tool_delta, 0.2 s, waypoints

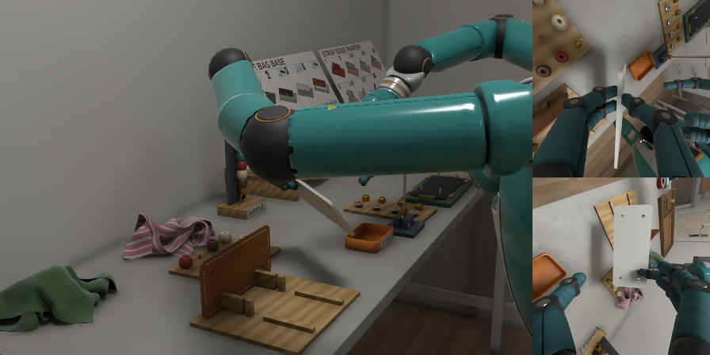R 144 289 1152, -58 68 -45, -55 -73 -40, 100, tips 0 -59 145, 12 58 147, -12 58 147. L 40 312 1120, 43 86 26, 81 -50 31, 0, tips 0 7 145, 12 -10 146, -12 -10 146. Base. Camera 484, -1 27 96, 100 3 0

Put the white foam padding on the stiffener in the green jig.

R500500500500500500501t500500500i500500500m500501500 L532513511488506479501t500489494i500510496m500510496
